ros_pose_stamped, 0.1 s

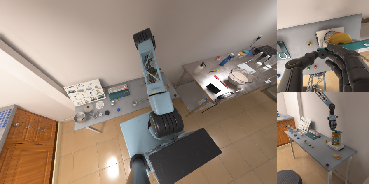R 786 -317 284, -1 -6 -100, -30 -95 6, 28, tips 0 -27 176, 30 21 178, 0 24 179, -30 21 178. Camera 3 176 1202, 48 -20 -85, -39 -92 0
pose: {position: {x: 0.7863, y: -0.3175, z: 0.2843}, orientation: {x: 0.988, y: -0.151, z: -0.001, w: 0.028}}
gripper: {position: 0.0277}
thumb: {thumb_x: 0.0000, thumb_y: -0.0270, thumb_z: 0.1761}
index: {index_x: 0.0303, index_y: 0.0205, index_z: 0.1783}
middle: {middle_x: 0.0000, middle_y: 0.0240, middle_z: 0.1786}
ring: {ring_x: -0.0303, ring_y: 0.0205, ring_z: 0.1783}

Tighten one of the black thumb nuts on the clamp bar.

pose: {position: {x: 0.7863, y: -0.3175, z: 0.2841}, orientation: {x: 0.983, y: -0.180, z: -0.001, w: 0.028}}
gripper: {position: 0.0135}
thumb: {thumb_x: 0.0000, thumb_y: -0.0255, thumb_z: 0.1751}
index: {index_x: 0.0303, index_y: 0.0179, index_z: 0.1777}
middle: {middle_x: 0.0000, middle_y: 0.0226, middle_z: 0.1777}
ring: {ring_x: -0.0303, ring_y: 0.0179, ring_z: 0.1778}
